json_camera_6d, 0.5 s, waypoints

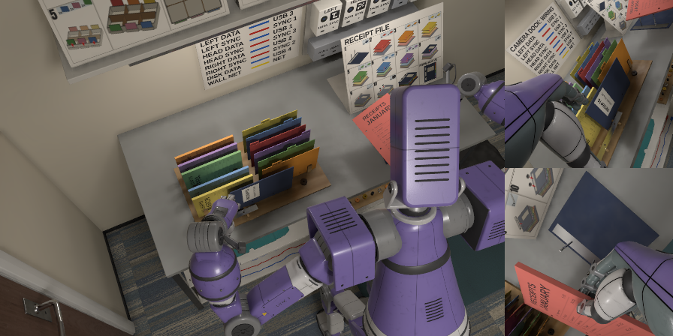R 511 -170 1471, -91 37 16, 27 26 93, 2, tips 16 37 124, 25 54 125, 9 54 125, -10 43 56. L -59 154 1198, 4 46 89, -22 87 -44, 96, tips 15 12 123, 21 -106 124, 4 -106 125, -13 -107 122. Base. Camera 1432, -4 -46 -89
{"right": {"position": [0.511, -0.170, 1.471], "rotation": [-0.302, -0.891, 0.340, 0.274, 0.261, 0.926], "gripper": 0.002, "thumb": [0.016, 0.037, 0.124], "index": [0.025, 0.054, 0.125], "middle": [0.009, 0.054, 0.125], "ring": [-0.010, 0.043, 0.056]}, "left": {"position": [-0.059, 0.154, 1.198], "rotation": [0.975, 0.179, -0.135, -0.221, 0.870, -0.441], "gripper": 0.096, "thumb": [0.015, 0.012, 0.123], "index": [0.021, -0.106, 0.124], "middle": [0.004, -0.106, 0.125], "ring": [-0.013, -0.107, 0.122]}, "base": [0.000, 0.000, 0.000]}

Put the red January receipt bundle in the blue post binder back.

{"right": {"position": [0.583, -0.203, 1.536], "rotation": [-0.038, -0.912, 0.408, 0.086, 0.404, 0.911], "gripper": 0.000, "thumb": [0.020, 0.066, 0.111], "index": [0.022, 0.044, 0.120], "middle": [0.005, 0.039, 0.116], "ring": [-0.010, 0.043, 0.056]}, "left": {"position": [-0.059, 0.154, 1.198], "rotation": [0.975, 0.179, -0.134, -0.221, 0.869, -0.442], "gripper": 0.096, "thumb": [0.015, 0.012, 0.123], "index": [0.021, -0.106, 0.124], "middle": [0.004, -0.106, 0.125], "ring": [-0.013, -0.107, 0.122]}, "base": [0.000, 0.000, 0.000]}
